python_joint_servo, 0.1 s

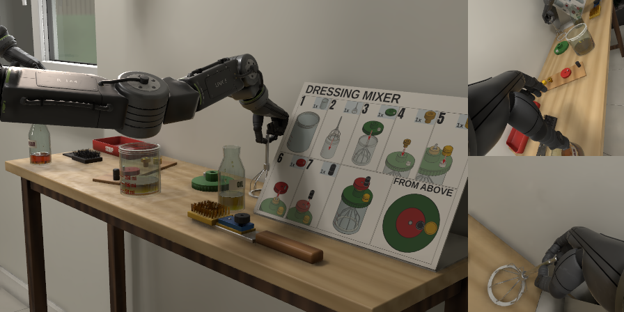R joints 79 27 -61 49 54 -61 19, 747 -258 120, 7 0 -100, 100 0 7, 0, tips 15 29 90, 16 45 92, 5 37 56, -8 33 50, -18 33 45. L joints -3 100 12 114 119 -54 -23, 447 319 212, 6 -7 -100, -71 70 -9, 77, tips 13 5 104, 18 -84 106, 3 -84 105, -11 -84 102, -23 -81 89. Torso joints 683. Base. Camera -256 -1255 394, 65 73 -21, 74 -67 1
right.servo_j([1.371, 0.478, -1.073, 0.851, 0.946, -1.063, 0.326])
right.gripper.move(0.000)
right.move_thumb(0.015, 0.029, 0.090)
right.move_index(0.016, 0.045, 0.092)
right.move_middle(0.005, 0.037, 0.056)
right.move_ring(-0.008, 0.033, 0.050)
right.move_little(-0.018, 0.033, 0.045)
left.servo_j([-0.050, 1.752, 0.213, 1.997, 2.076, -0.949, -0.403])
left.gripper.move(0.077)
left.move_thumb(0.013, 0.005, 0.104)
left.move_index(0.018, -0.084, 0.106)
left.move_middle(0.003, -0.084, 0.105)
left.move_ring(-0.011, -0.084, 0.102)
left.move_little(-0.023, -0.081, 0.089)
torso.move(0.683)
base.move(0.000, 0.000, 0.000)

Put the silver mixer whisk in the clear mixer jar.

right.servo_j([1.385, 0.481, -1.069, 0.858, 0.950, -1.081, 0.324])
right.move_thumb(0.015, 0.035, 0.088)
right.move_index(0.017, 0.039, 0.089)
right.move_middle(0.005, 0.037, 0.054)
right.move_ring(-0.008, 0.034, 0.049)
right.move_little(-0.018, 0.033, 0.044)
left.servo_j([-0.048, 1.750, 0.212, 1.998, 2.075, -0.950, -0.403])
left.move_middle(0.003, -0.084, 0.106)
left.move_ring(-0.011, -0.085, 0.102)
left.move_little(-0.023, -0.084, 0.088)
base.move(0.000, 0.000, -0.001)
